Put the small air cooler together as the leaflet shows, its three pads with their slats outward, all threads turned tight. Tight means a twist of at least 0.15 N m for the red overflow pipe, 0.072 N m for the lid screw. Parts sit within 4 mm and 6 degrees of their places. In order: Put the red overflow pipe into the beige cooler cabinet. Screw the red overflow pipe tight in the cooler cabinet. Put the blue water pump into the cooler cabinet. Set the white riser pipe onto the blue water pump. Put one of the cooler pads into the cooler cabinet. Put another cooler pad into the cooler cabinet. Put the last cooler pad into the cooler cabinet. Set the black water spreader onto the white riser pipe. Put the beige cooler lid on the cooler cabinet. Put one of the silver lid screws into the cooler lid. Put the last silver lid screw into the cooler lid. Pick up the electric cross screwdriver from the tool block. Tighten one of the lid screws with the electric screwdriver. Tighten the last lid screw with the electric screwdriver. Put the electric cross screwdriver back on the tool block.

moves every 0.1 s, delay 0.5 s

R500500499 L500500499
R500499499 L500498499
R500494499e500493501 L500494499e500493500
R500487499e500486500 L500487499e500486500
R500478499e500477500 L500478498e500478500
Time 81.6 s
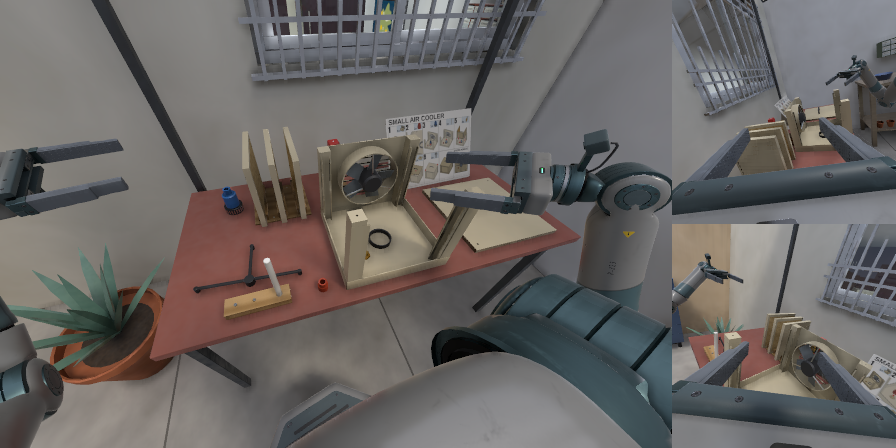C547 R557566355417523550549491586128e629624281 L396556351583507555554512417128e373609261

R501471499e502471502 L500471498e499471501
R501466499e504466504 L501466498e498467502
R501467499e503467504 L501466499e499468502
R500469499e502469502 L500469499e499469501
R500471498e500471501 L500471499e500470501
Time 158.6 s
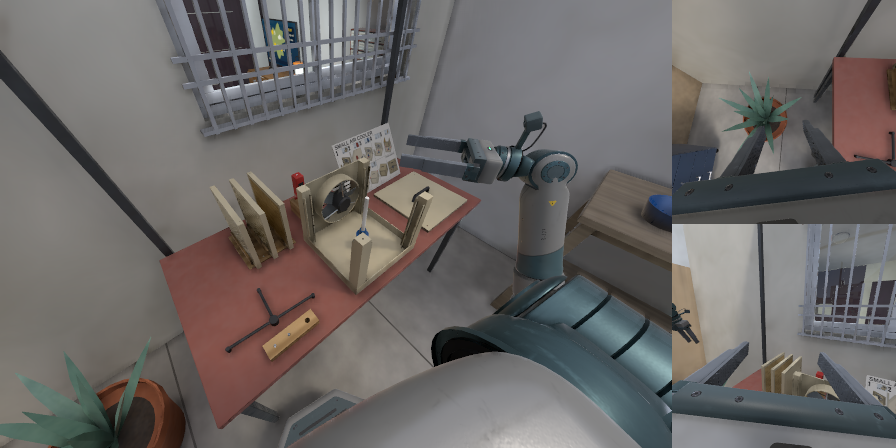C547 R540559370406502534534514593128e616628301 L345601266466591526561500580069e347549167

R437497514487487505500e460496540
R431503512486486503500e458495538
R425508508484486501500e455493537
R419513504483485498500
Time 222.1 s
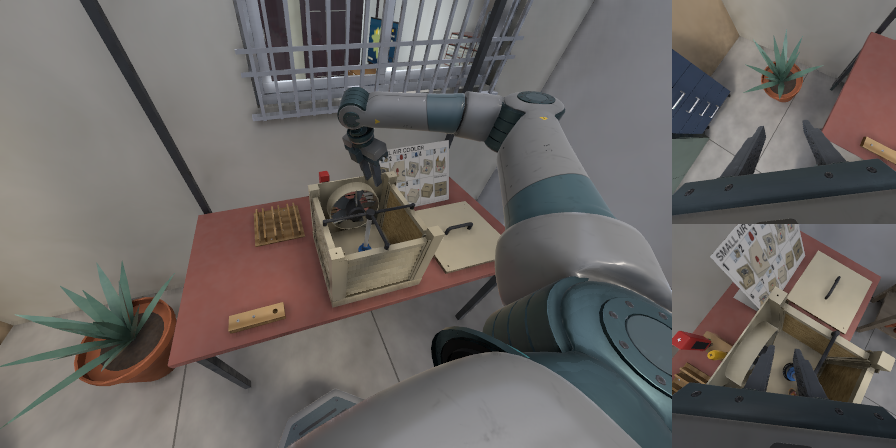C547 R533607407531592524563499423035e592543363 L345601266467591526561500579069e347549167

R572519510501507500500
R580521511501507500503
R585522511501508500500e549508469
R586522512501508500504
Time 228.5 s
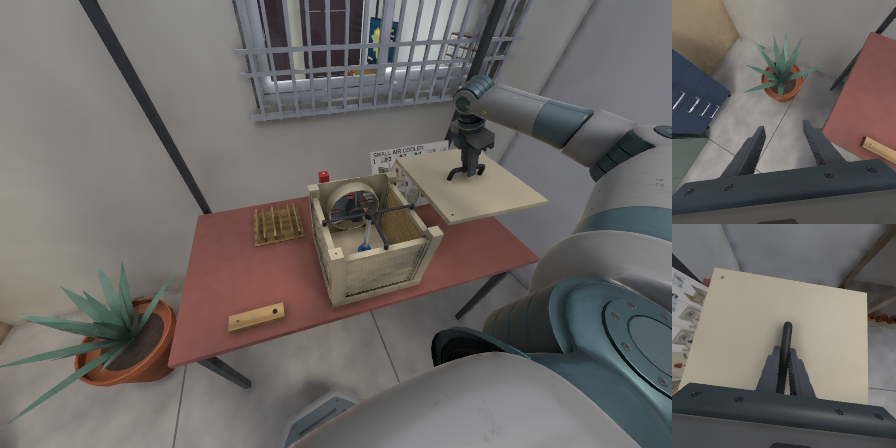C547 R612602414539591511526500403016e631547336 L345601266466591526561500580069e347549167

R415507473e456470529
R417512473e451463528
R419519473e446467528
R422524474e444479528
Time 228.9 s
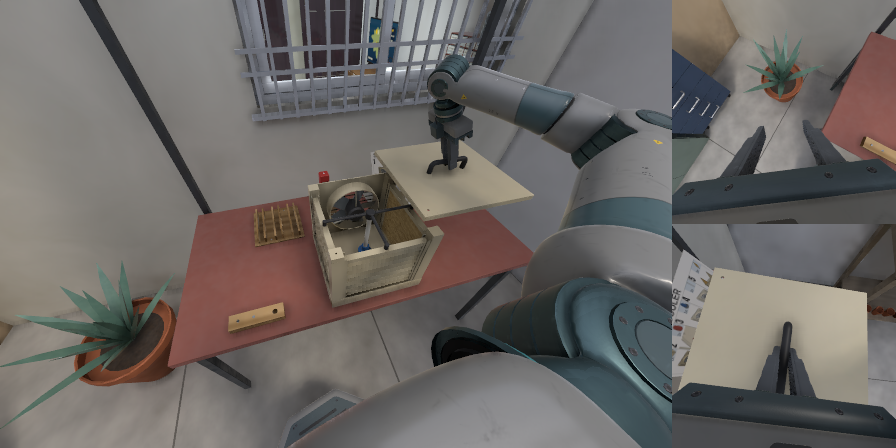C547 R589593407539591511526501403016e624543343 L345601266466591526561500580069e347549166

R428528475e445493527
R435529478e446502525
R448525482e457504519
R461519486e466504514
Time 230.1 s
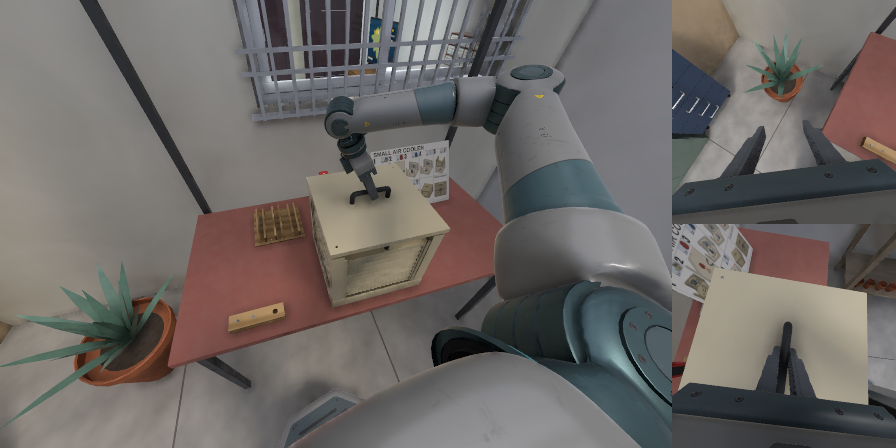C547 R531609389539591511526500404016e586533364 L346601266467591526561500580069e347549166

R501503499499500500500
R501505499
R501506499
R501506498
R501506498500500499500
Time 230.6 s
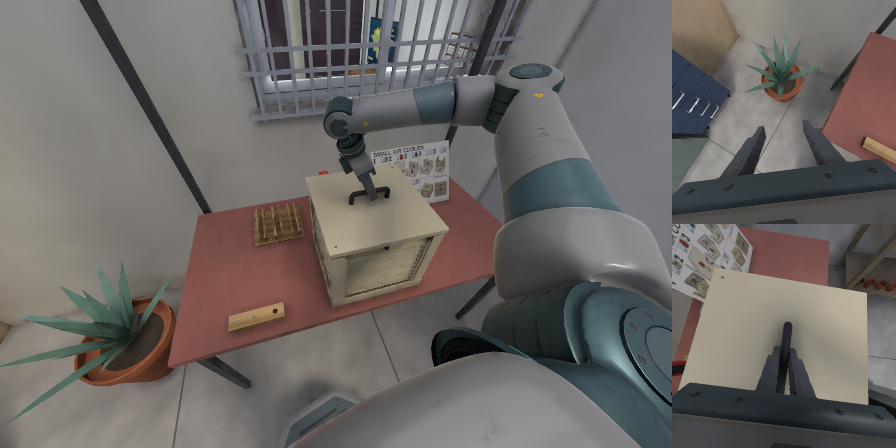C547 R530609389539591511526500404016e586533364 L346601266467591526561500580069e347549166

R501506498
R500507499
R500507499500500500500
R500506499
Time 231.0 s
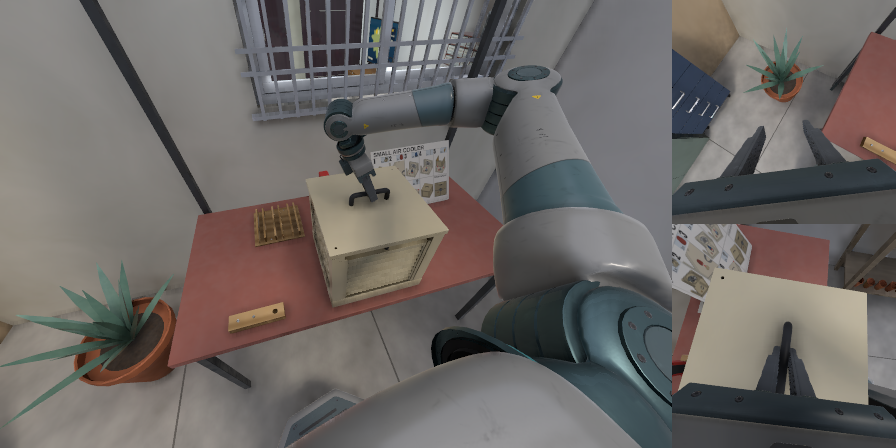C547 R530610389539591510526499404016e586534364 L346601266467591526561500580069e347549166

R500506499
R500504499
R500503499
hold
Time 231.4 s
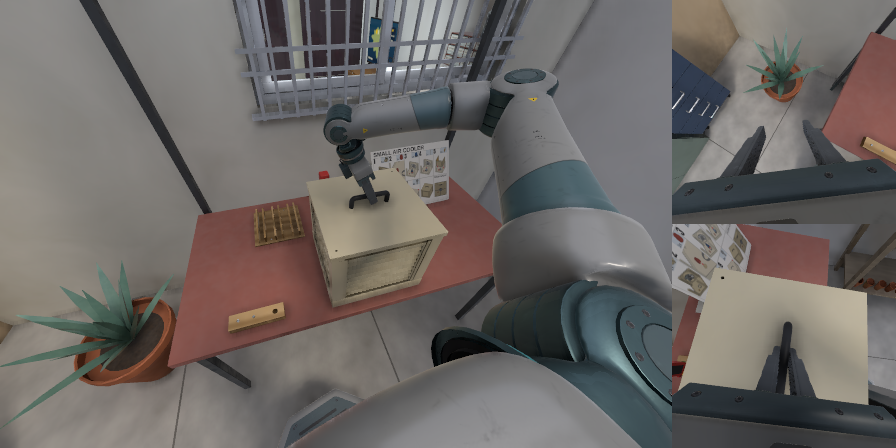C547 R531613389540591510526499404016e585535364 L346601266467591526561500580069e347549166

hold
R500499499
hold
hold
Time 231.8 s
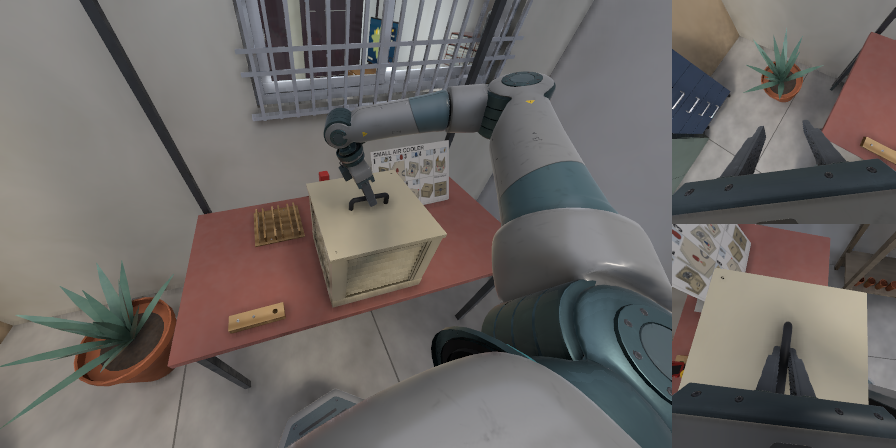C547 R530615389540591510526499404016e585536365 L346601266467591526561500580069e347549167

hold
R500498499
hold
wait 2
R501500499500500500529
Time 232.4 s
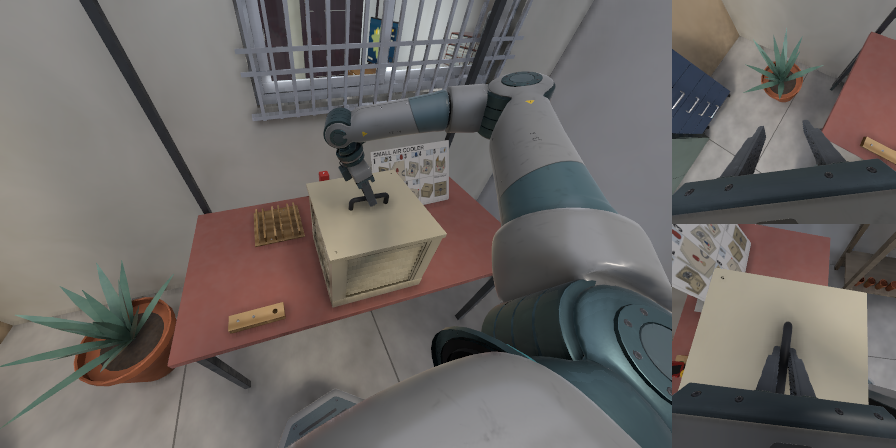C547 R530614389540591510527499404016e585536365 L345601266467591526561500580069e347549166

hold
hold
R501502499
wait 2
R500499499
R497492498
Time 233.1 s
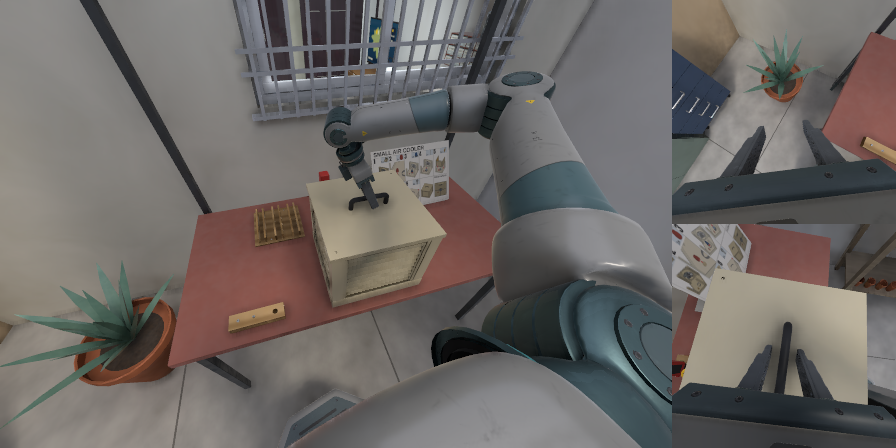C547 R530614389540591510527499404045e585536365 L346601266467591526561500580069e347549167

R491483496
R482470492500498501500e486482501
R471461486499495501500e479468500
R456462475498487503500e471463500
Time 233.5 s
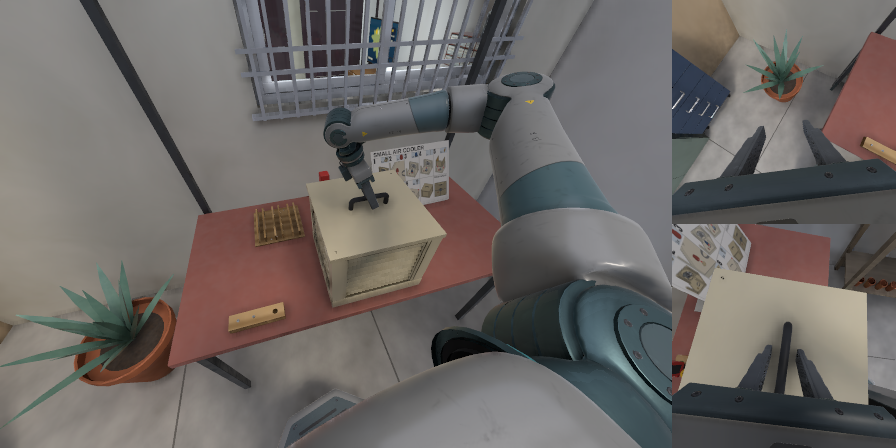C547 R530614389540591510527499404045e585536365 L346601266467591526561500580069e347549166

R443469465498481505500
R433483456497475506500
R429497453496472506494
R429515453495471506500
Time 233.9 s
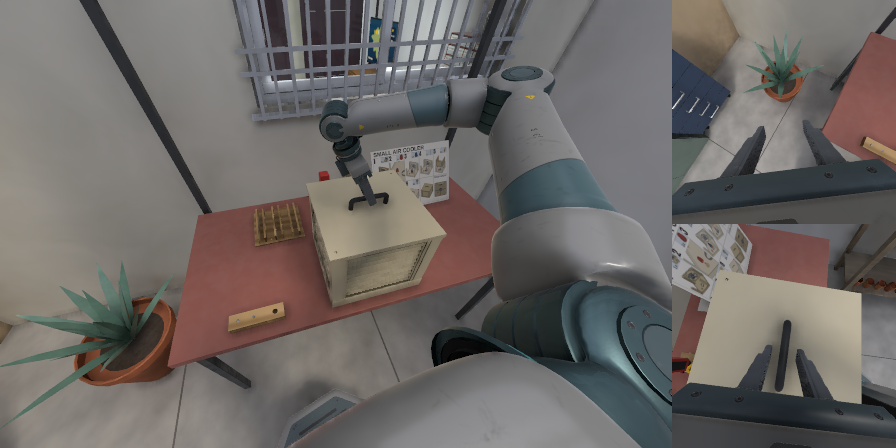C547 R527609388539591510527499404045e583534365 L345601266467591526561500580069e347549166

R431531454494471506496e447510508
R434542455494472506500e447519508
R436549456494472506496e447526507
R437552456493472506500e446532505
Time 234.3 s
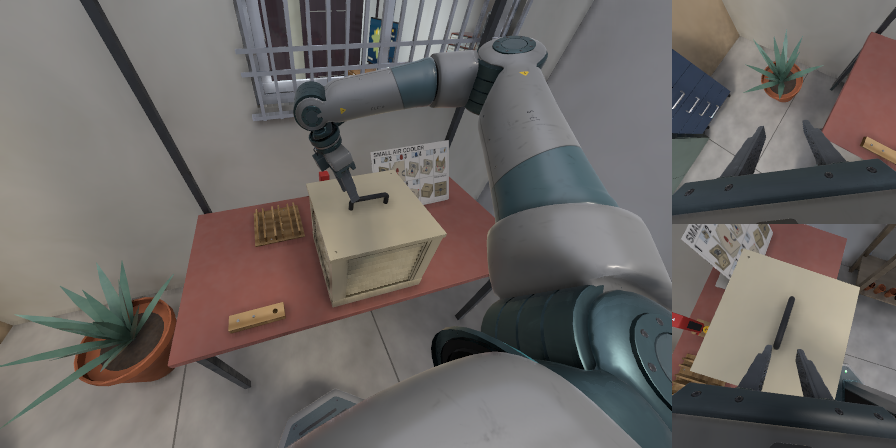C547 R509599378532593516546499411044e573524365 L346601266467591526561500580069e347549167

R438554457493472506497e447535503
R440556458493472505500
R442559459493472505497
R444563461493472505500
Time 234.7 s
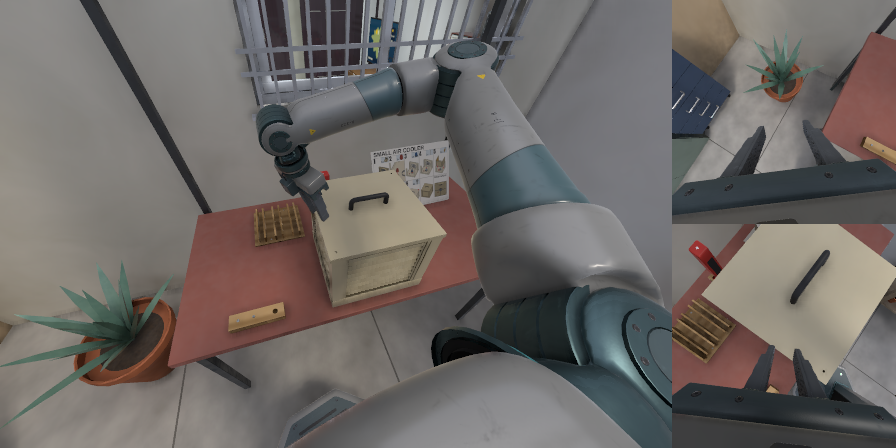C547 R488608364522596519571497430031e557526368 L346601266467591526561500580069e347549167

R447566462493472504500
R451569464493472504500e455549489
R454572466493472503500e457551486
R457574468492472502500e461551484
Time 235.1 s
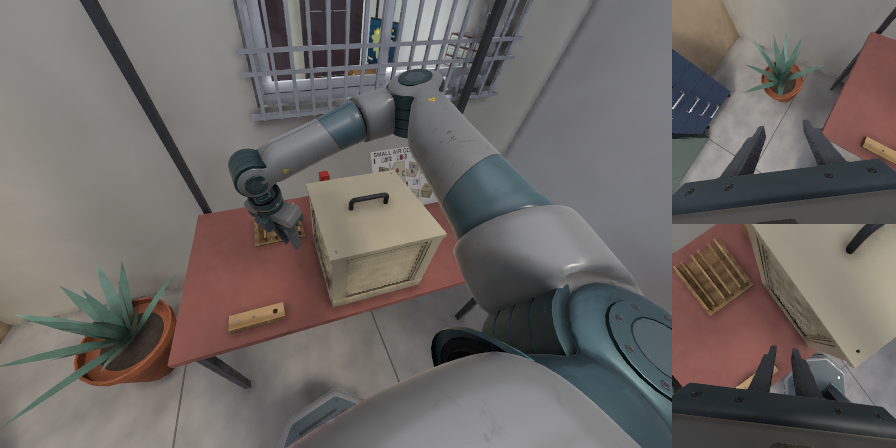C547 R468624351512598517589497454025e539536369 L346601266467591526561500580069e347549167

R460575471492473502500e463553481
R464573473493474502500
R469566477494477502500
R476554481496481502500
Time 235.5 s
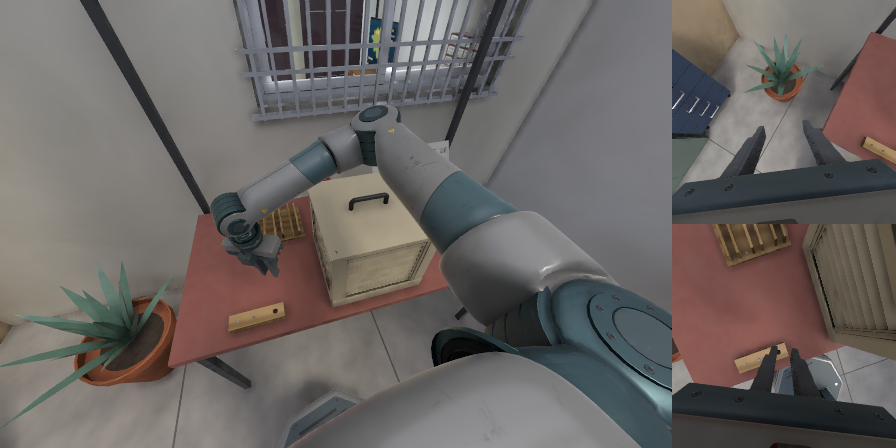C547 R452644339505599511599497483025e524551367 L346601266467591526561500580069e347549167

R482539487497487501500
R490524492498492501500
hold
hold
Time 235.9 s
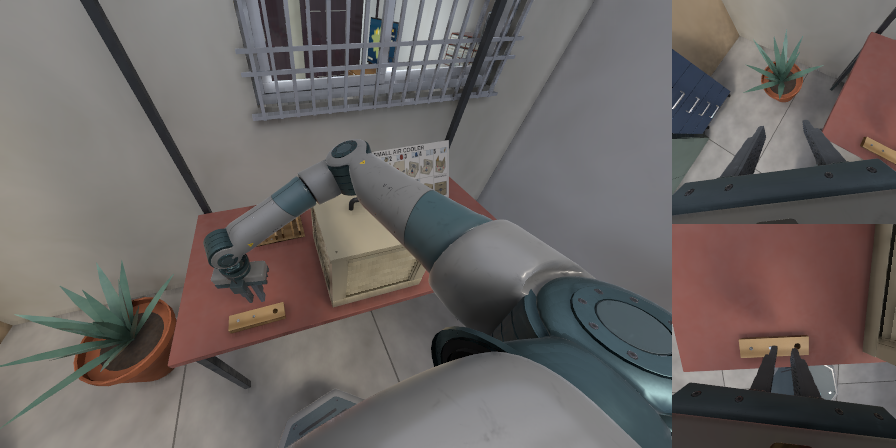C547 R439667330502600504599498512025e511566361 L346601266467591526561500580069e347549167

R501502500
hold
hold
hold
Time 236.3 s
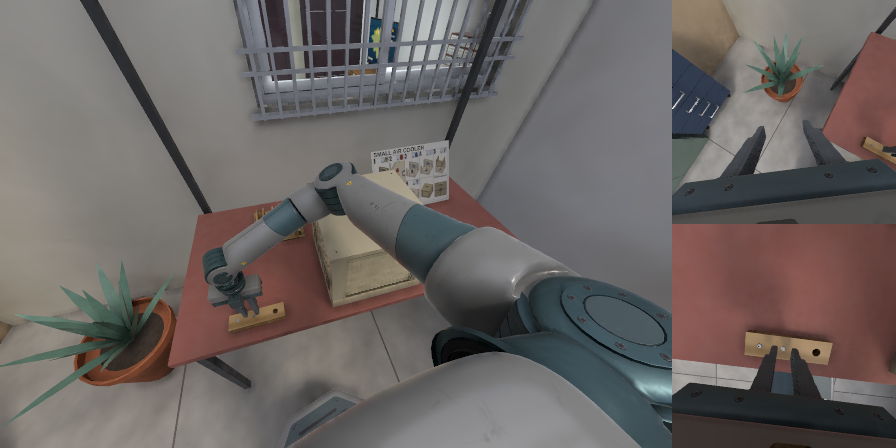C547 R433679326501600500596499527025e505577356 L346601266467591526561500580069e347549167

hold
hold
R502500500
hold
hold
R501501500
R501501500
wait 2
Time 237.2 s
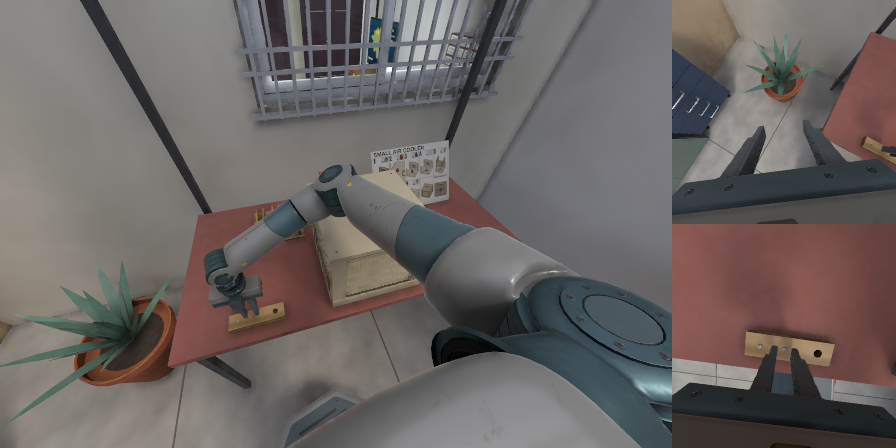C547 R433679326500600500596500527025e505578356 L346601266467591526561500580069e347549167

R501504500
R501508499
R501512499501500501500
R501513499
R501513500
R501512500
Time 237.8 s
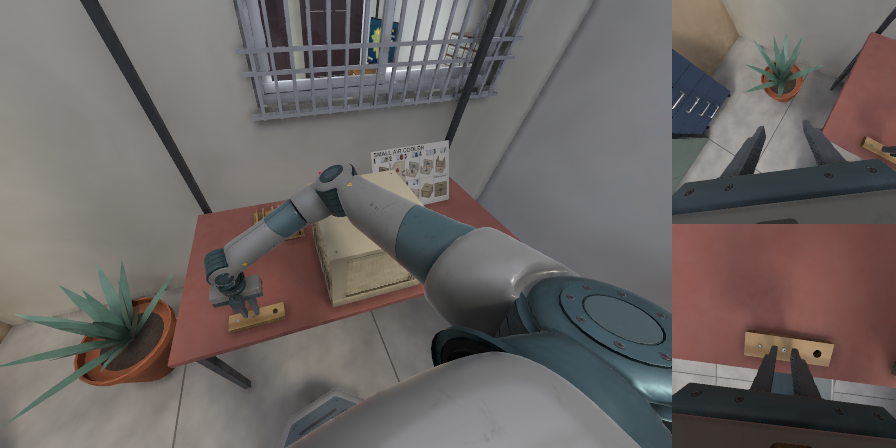C547 R433679326500600500596500527025e505578356 L346601266467591526561500580069e347549167

R501509500
hold
hold
R501501499500500500475
